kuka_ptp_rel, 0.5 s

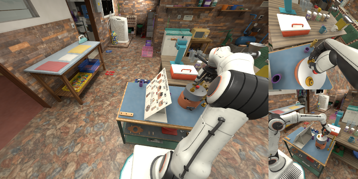R joints 26 20 83 -24 59 15, 665 -284 237, -3 20 -98, 63 -76 -18, 10, tips 21 48 176, 34 76 177, 9 82 176, -14 61 79, -31 59 72. Torso joints 420. Base. Camera 23 166 730, 70 9 -71, 13 -99 0

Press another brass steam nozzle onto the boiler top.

PTP_REL {A1 -2.63, A2 -1.88, A3 3.16, A4 -7.09, A5 -3.45, A6 6.60}
GRIP(0.0)
